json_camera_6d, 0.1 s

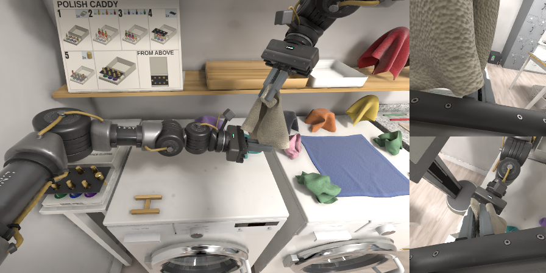R 151 -101 418, -48 86 19, -67 -50 56, 7. L 184 30 504, 99 13 4, -5 66 -75, 3. Base. Head -3 41. Camera 558, 0 -75 -66
{"right": {"position": [0.151, -0.101, 0.418], "rotation": [-0.569, -0.145, -0.810, -0.666, -0.496, 0.557], "gripper": 0.007}, "left": {"position": [0.184, 0.030, 0.504], "rotation": [0.121, -0.744, -0.657, -0.054, 0.656, -0.753], "gripper": 0.003}, "base": [0.000, 0.000, 0.000], "head": [-0.052, 0.720]}

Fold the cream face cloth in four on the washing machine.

{"right": {"position": [0.151, -0.101, 0.418], "rotation": [-0.567, -0.144, -0.811, -0.668, -0.495, 0.556], "gripper": 0.006}, "left": {"position": [0.184, 0.031, 0.505], "rotation": [0.120, -0.744, -0.658, -0.055, 0.657, -0.752], "gripper": 0.001}, "base": [0.000, 0.000, 0.000], "head": [-0.051, 0.719]}
